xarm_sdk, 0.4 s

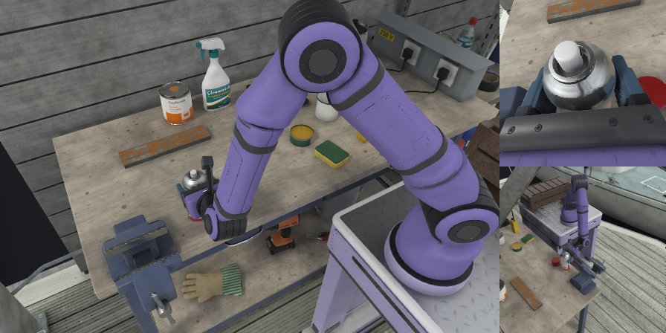R 643 -477 1038, 0 -94 -33, -100 0 0, 66. Camera 831 146 1737, -35 -62 -70, -87 49 0
arm.set_servo_cartesian([643.0, -476.9, 1037.8, -179.7, -70.8, -90.1])
arm.set_gripper_position(594)

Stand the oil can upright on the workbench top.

arm.set_servo_cartesian([641.9, -477.8, 1000.9, -179.8, -70.8, -90.0])
arm.set_gripper_position(504)
